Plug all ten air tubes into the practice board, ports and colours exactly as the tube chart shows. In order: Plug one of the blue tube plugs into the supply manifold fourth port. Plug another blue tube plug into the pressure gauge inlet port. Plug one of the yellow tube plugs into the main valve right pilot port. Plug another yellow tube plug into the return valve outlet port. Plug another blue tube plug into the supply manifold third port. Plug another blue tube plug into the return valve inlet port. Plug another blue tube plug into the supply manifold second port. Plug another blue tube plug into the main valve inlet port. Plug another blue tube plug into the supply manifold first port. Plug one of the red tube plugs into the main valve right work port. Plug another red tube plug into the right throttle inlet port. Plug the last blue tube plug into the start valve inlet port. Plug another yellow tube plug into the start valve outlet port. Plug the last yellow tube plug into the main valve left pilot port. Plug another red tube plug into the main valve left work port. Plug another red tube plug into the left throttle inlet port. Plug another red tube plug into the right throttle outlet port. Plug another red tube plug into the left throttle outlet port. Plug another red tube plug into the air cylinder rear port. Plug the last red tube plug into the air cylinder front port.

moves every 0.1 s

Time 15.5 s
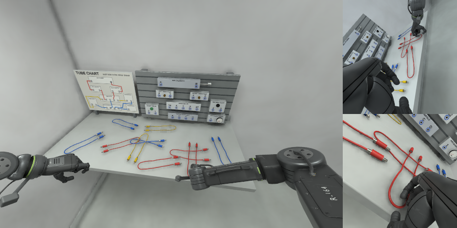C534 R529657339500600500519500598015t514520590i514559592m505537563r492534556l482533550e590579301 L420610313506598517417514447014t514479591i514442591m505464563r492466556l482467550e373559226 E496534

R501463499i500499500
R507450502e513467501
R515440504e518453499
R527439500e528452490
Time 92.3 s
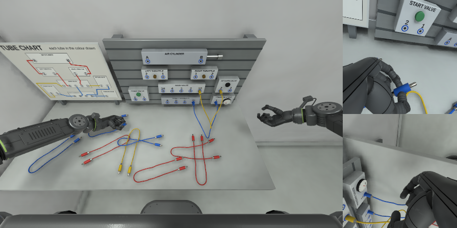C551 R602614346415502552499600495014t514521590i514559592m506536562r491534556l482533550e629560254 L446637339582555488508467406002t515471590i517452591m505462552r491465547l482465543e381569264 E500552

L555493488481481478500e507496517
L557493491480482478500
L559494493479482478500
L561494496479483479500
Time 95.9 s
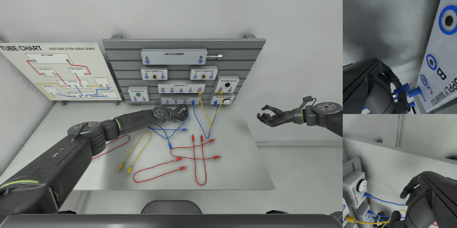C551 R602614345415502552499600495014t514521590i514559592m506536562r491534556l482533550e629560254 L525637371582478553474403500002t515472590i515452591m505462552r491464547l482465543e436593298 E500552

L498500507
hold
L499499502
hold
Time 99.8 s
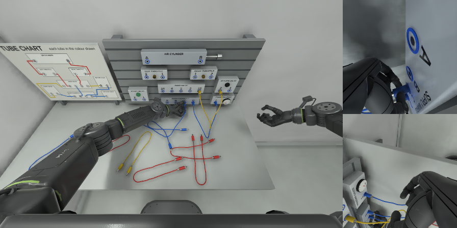C551 R602614346415502552499600495014t514521590i514559592m506536562r491534556l482533550e629560254 L522637378582478553474403500001t512470590i515451592m505462552r491464547l482465543e440594298 E500552

hold
L498498501t504482489i504520486
L497498499t504486492i503516490
L497498498t504489494i503513492
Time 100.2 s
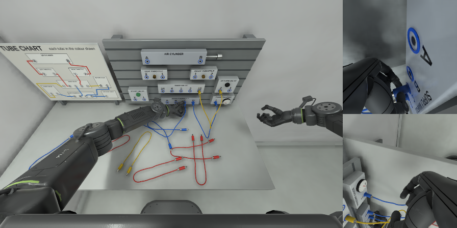C551 R602614346415502552499600495014t514521590i514559592m506536562r491534556l482533550e629560254 L522637378582478553474403500002t513471590i515451593m505462552r491464547l482465543e439594298 E500552

Lt503491496i502511494
L498498499t502492497i502510495
Lt502493497i502509495
Lt501494497i501508496
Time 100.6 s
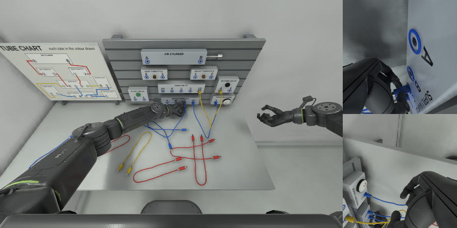C551 R602614345415502552499600495014t514521590i514559592m506536562r491534556l482533550e629560254 L522637377582478553474403500002t514471591i515451593m505462552r491464547l482465543e439594298 E500552

hold
Lt501496498i501506497m500500501l500500501
Lt501501500i500500498m500501504r500502502l501501503
Lt500506501i499493499m500500506r501503505l501502506
Lt500508501i499491499m500501509r500502507l500501504
Lt500507501i499492500m500502504
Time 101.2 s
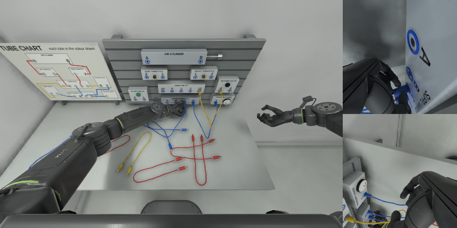C551 R602614345415502552499600495014t514521590i514559592m506536562r491534556l482533550e629560253 L522637378582478553474403500010t514476591i514445592m505463559r492467552l482467548e439594298 E500552

Lt500503499i500496500m500501503l500500501
Lt500501499i500499500m500500501r500500502l500500501
Ll500500501
Ll500500501
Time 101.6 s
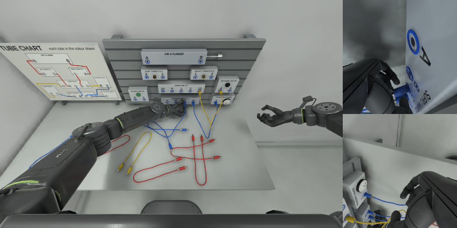C551 R602614345415502552499600495014t514521590i514559592m506536562r491534556l482533550e629560253 L522637378582478553474403500014t514479590i514441592m505464562r492467555l482467549e439594298 E500552

Lm500500501
L496499494l501500501
L490501487
L485502480
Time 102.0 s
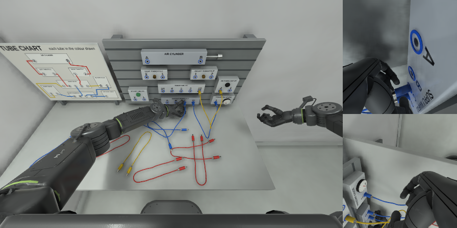C551 R602614345415502552499600495014t514521590i514559592m506536562r491534556l482533550e629560253 L521637376582478553474403500014t514479590i514441592m505464563r492467556l482467550e437594298 E500552

L482503476
L478502468
L471500457l500501500
L471488450
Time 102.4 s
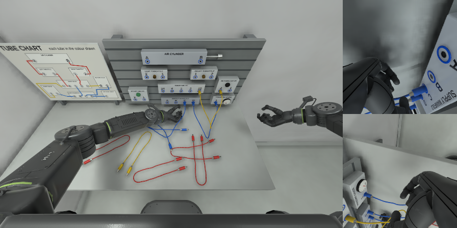C551 R602614345415502552499600495014t514521590i514559592m506536562r491534556l482533550e629560253 L515638367582478554475403500014t514479590i514441592m505464563r492467556l482467550e425593294 E500552

L475470448
L486455448e458446507
L496449449e471441512
L501457457e483452510
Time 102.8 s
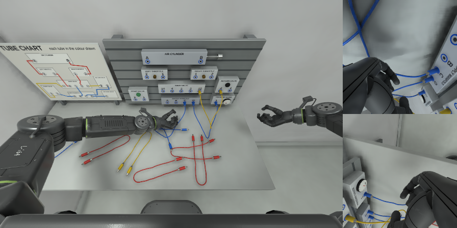C551 R602614346415502552499600495014t514521590i514559592m506536562r491534556l482533550e629560254 L509627351581478554474403499014t514479590i514441592m505464563r492467556l482468550e411578296 E500552

L502473472e492469507
hold
hold
hold
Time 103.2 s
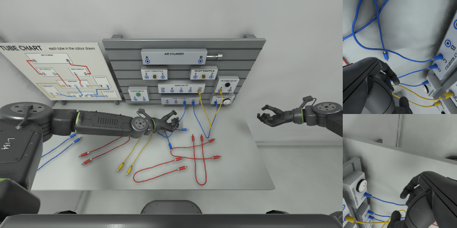C551 R602614346415502552499600495014t514521590i514559592m506536562r491534556l482533550e629560254 L510620344582478554474403500014t514479590i514441592m505464563r492467556l482468550e408570297 E500552

L499498499
B500501500
B499509500
B499524500
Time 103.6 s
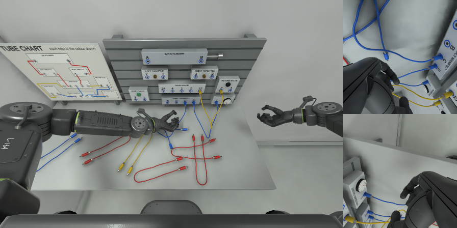C551 R602615345415502552499600495014t514521590i514559592m506536562r491534556l482533550e628560254 L509620344582479553475403500014t514479590i514441592m505464563r492467556l482468550e407570297 E500552

B498539500
B497548501
B497547501
B498538501
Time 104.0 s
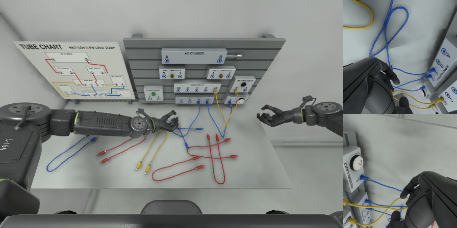C551 R603613346415503552500600495014t514521590i514559592m506536562r491534556l482533550e633560254 L510620344582477553474404500014t514479590i514441592m505464563r492467556l482468550e412570297 E500552

B499523500
hold
hold
hold
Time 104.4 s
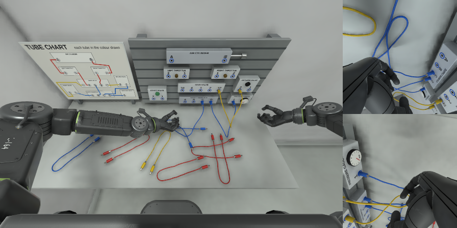C551 R602615346415502552499600495014t514521590i514559592m506536562r491534556l482533550e628560254 L510620344582478553475403500014t514479590i514441592m505464563r492467556l482468550e408570297 E500552

hold
hold
hold
hold
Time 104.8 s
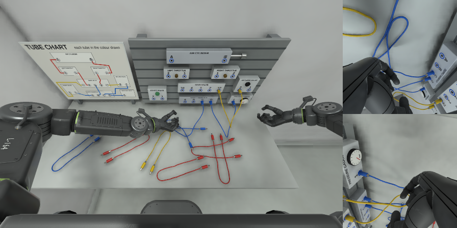C551 R602614346415502552499600495014t514521590i514559592m506536562r491534556l482533550e629560254 L510620344582478553474403500014t514479590i514441592m505464563r492467556l482468550e409570297 E500552

hold
hold
hold
hold
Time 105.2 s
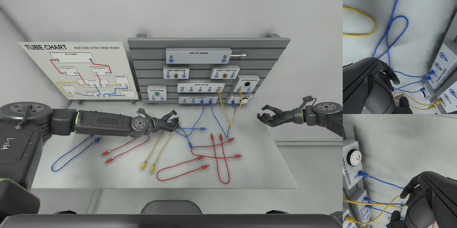C551 R602614346415502552499600495014t514521590i514559592m506536562r491534556l482533550e629560254 L510620344582478553474403500014t514479590i514441592m505464563r492467556l482468550e408570297 E500552

R513498486
R527498472
R536499458
R534499454
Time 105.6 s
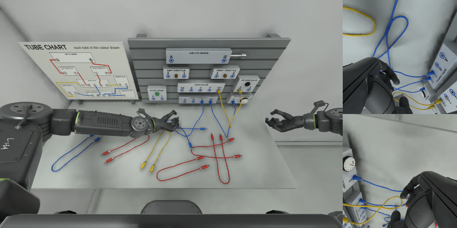C551 R610614337415502553499600495014t514521590i514559592m506536562r491534556l482533550e630558249 L510620344582478553474403500014t514479590i514441592m505464563r492467556l482468550e408570297 E500552

R523499465
R511498480
hold
hold
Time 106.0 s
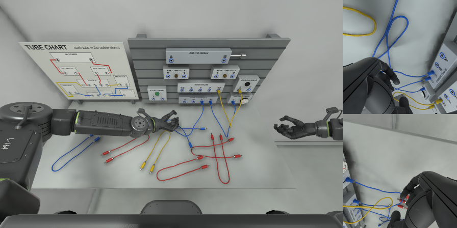C551 R615614331415502553499600495014t514521590i514559592m506536562r491534556l482533550e631554244 L510620344582478553474403500014t514479590i514441592m505464563r492467556l482468550e408570297 E500552

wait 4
R498499499
hold
hold
hold
